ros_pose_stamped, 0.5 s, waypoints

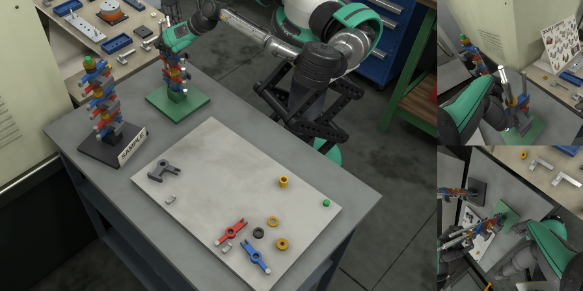R 404 -236 247, -2 99 -17, 40 -15 -90, 96, tips 15 -12 123, 21 106 124, 4 106 125, -13 107 122, -28 104 102. L 506 -91 235, -2 -45 -89, -99 11 -4, 15, tips 17 -25 107, 17 -66 109, 6 -44 65, -10 -42 58, -22 -42 52. Base. Camera 918 925 1079, -31 -55 -77, -86 50 -1
right_pose: {position: {x: 0.4039, y: -0.2356, z: 0.2468}, orientation: {x: -0.746, y: -0.163, z: -0.126, w: 0.633}}
right_gripper: {position: 0.0960}
right_thumb: {thumb_x: 0.0150, thumb_y: -0.0120, thumb_z: 0.1231}
right_index: {index_x: 0.0211, index_y: 0.1057, index_z: 0.1242}
right_middle: {middle_x: 0.0040, middle_y: 0.1062, middle_z: 0.1253}
right_ring: {ring_x: -0.0125, ring_y: 0.1067, ring_z: 0.1216}
right_little: {little_x: -0.0282, little_y: 0.1044, little_z: 0.1022}
left_pose: {position: {x: 0.5061, y: -0.0913, z: 0.2348}, orientation: {x: 0.644, y: -0.729, z: 0.166, w: 0.161}}
left_gripper: {position: 0.0153}
left_thumb: {thumb_x: 0.0171, thumb_y: -0.0251, thumb_z: 0.1067}
left_index: {index_x: 0.0172, index_y: -0.0665, index_z: 0.1085}
left_middle: {middle_x: 0.0063, middle_y: -0.0443, middle_z: 0.0652}
left_ring: {ring_x: -0.0099, ring_y: -0.0419, ring_z: 0.0579}
left_little: {little_x: -0.0220, little_y: -0.0415, little_z: 0.0520}
base: {forward: 0.0000, left: 0.0000, turn_left: 0.000}

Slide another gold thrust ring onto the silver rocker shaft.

right_pose: {position: {x: 0.4037, y: -0.2356, z: 0.2470}, orientation: {x: -0.746, y: -0.163, z: -0.126, w: 0.633}}
right_thumb: {thumb_x: 0.0149, thumb_y: -0.0119, thumb_z: 0.1231}
right_ring: {ring_x: -0.0126, ring_y: 0.1067, ring_z: 0.1216}
right_little: {little_x: -0.0282, little_y: 0.1043, little_z: 0.1022}
left_pose: {position: {x: 0.5057, y: -0.0911, z: 0.2153}, orientation: {x: 0.645, y: -0.729, z: 0.166, w: 0.160}}
left_gripper: {position: 0.0004}
left_thumb: {thumb_x: 0.0163, thumb_y: -0.0272, thumb_z: 0.1050}
left_index: {index_x: 0.0181, index_y: -0.0605, index_z: 0.1057}
left_middle: {middle_x: 0.0063, middle_y: -0.0443, middle_z: 0.0644}
left_ring: {ring_x: -0.0100, ring_y: -0.0419, ring_z: 0.0580}
left_little: {little_x: -0.0212, little_y: -0.0414, little_z: 0.0514}
base: {forward: 0.0001, left: 0.0000, turn_left: 0.000}
